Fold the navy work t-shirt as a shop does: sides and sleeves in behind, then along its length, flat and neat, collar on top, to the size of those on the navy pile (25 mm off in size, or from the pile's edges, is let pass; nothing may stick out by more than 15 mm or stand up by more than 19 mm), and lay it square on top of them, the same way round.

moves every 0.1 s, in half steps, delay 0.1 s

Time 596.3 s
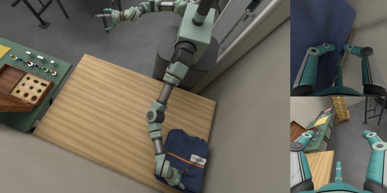C570 R441685464406531516534575557130t500427647i563536647m437537647e533690510 L571733188554570453545429445021t500520645i515492645m484491646e534697285

L506500508t500495502i499500502m502501502
L506500508t500497501i497501501m503501501
Lt500495500m504502500
L504500506t500496498i496502498m506502497
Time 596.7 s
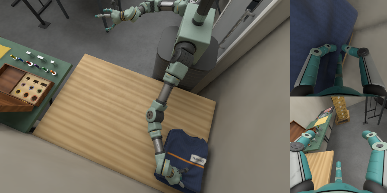C570 R441685464406531516534575557130t500427647i563536647m437537647e533690510 L572734189554570453545429446015t500516647i512494646m485493647e533698286

Lt500492496i491504495m511505494
Lt500489495i487507493m515507492
hold
hold
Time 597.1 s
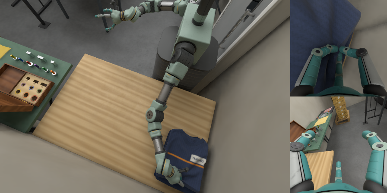C570 R441685464406531516534575557130t500427647i563536647m437537647e533690510 L572734189554570453545429445004t500510644i509496644m491497644e533699286

L502498501
Lt500494497i489505494m510503495
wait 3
L502496501
hold
L502492501
L503490499
L501488498
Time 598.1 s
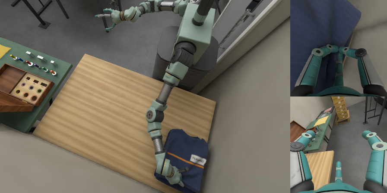C570 R441685464406531516534575557130t500427647i563536647m437537647e533690510 L572733189554570453545429445003t500509644i509496644m491498644e533698286

L501488496
L499490496
L500492494
L500494494
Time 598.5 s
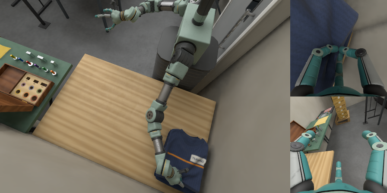C570 R441685464406531516534575557130t500427647i563536647m437537647e533690510 L572732188554570453545429445003t500509644i509496644m491498644e533697285

L501494492
L499494491
L499496491
L500496494
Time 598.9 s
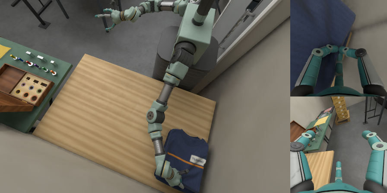C570 R441685464406531516534575557130t500427647i563536647m437537647e533690510 L571732187554570453545429445003t500509644i509496644m491498644e534696284

hold
L501496498499500502500
hold
hold
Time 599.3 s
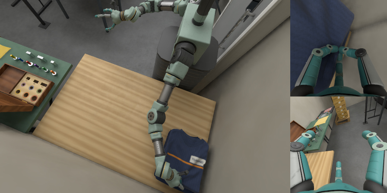C570 R441685464406531516534575557130t500427647i563536647m437537647e533690510 L571732186553570453545429446003t500509644i509496644m491498644e535695283

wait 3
L502498501
L501498498
L499498496
L498498493
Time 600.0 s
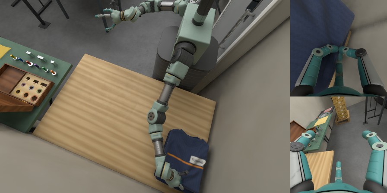C570 R441685464406531516534575557130t500427647i563536647m437537647e533690510 L570732185553571453545430446003t500509644i509496644m491498644e535695283

L499498491
L499498491
L499496491
L499496491
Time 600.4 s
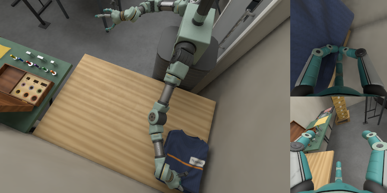C570 R441685464406531516534575557130t500427647i563536647m437537647e533690510 L570732184553571453545430446003t500509644i509496644m491498644e537693282

L499496491
L499498491
L499498491
L499498491
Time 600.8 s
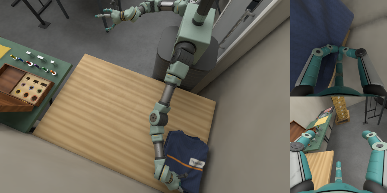C570 R441685464406531516534575557130t500427647i563536647m437537647e533690510 L569732182553570453545429446003t500509644i509496644m491498644e538691280

L499498491
L497498490
L497498490
L499496491
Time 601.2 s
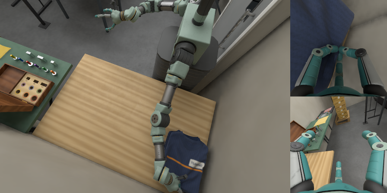C570 R441685464406531516534575557130t500427647i563536647m437537647e533690510 L568732180553570453545429446003t500509644i509496644m491498644e540689278

L500498494
L501498496
L501498498
L503496499
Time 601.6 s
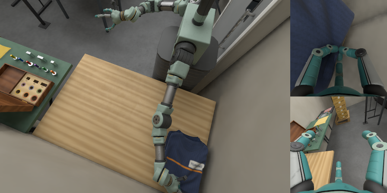C570 R441685464406531516534575557130t500427647i563536647m437537647e533690510 L568732179553570453545429446003t500509644i509496644m491498644e542687277

hold
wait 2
L501498503
L501500503
Lt500497499i492503497m506501498
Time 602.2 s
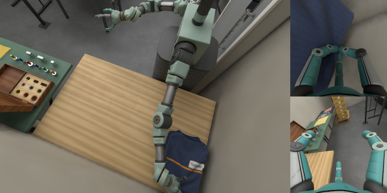C570 R441685464406531516534575557130t500427647i563536647m437537647e533690510 L568732179553570453545429446003t500509644i509496644m491498644e542687277

L503498503t500504501i501498500m498496501
Lt500510502i507494502m492493502
L505494504t500509502m493493502
Lt500512502i512492502m488491502
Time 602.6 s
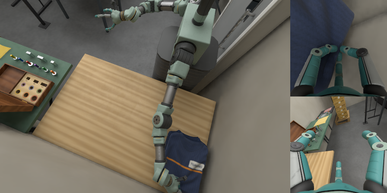C570 R441685464406531516534575557130t500427647i563536647m437537647e533690510 L568732179553570453545429446017t500517646i514492646m486493646e542687277

L504494506t500505501i505497501m495496501
Lt500509500i508495500m492495500
L502494505t500503500i503498500m497499500
L502494505t500508500i507496500m493496500
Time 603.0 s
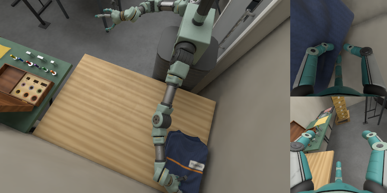C570 R441685464406531516534575557130t500427647i563536647m437537647e533690510 L568732179553571453546430446035t500526647i522488646m478487646e541688277

L502494505t500503500i504498500m497498500
L502490505t500505500i505497500m496497500
L503486503t500503500m497498500
L505474504t500503500i503498500
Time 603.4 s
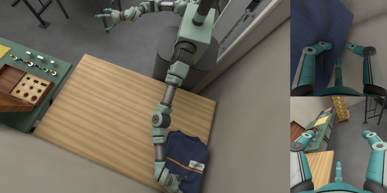C570 R441685464406531516534575557130t500427647i563536647m437537647e533690510 L568731180553571453546430446046t500531647i527485647m473484647e540688278

L504464506t500503500i503498500m497498500
L504454508t500503500i503498500m497499500
L503448510t500504500i503498500m497498500e474484502
L503444510i503498500m497498500
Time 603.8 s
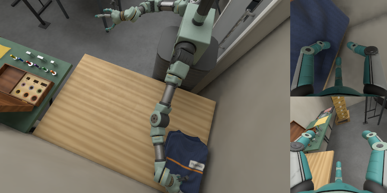C570 R441685464406531516534575557130t500427647i563536647m437537647e533690510 L568725181553571453545429446052t500534647i530483647m471483647e538687278

L503442510t500503500i503498500m497498500
L502442511t500503500i503498500m497498500
L502444513t500504500i503498500m497498500
L501444515t500504500i503498500m496498500
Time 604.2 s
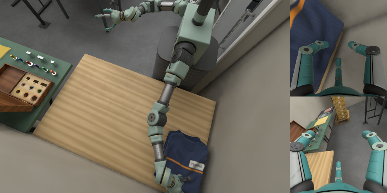C570 R441685464406531516534575557130t500427647i563536647m437537647e533690510 L568715182553571453545429446061t500539647i533481647m467480647e534684279

L500444517t500503500i503498500
L500448517t500503500i503499500m497499500
L500454517i503499500m498499500
L500466513t500502500i502499500m498499500
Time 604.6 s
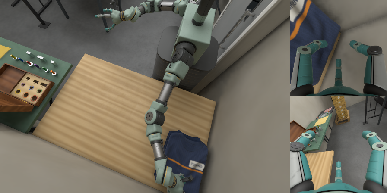C570 R441685464406531516534575557130t500427647i563536647m437537647e533690510 L568707185553571453546430446068t500542647i536479647m464479647e530682280

L501476509
L502486505
hold
hold
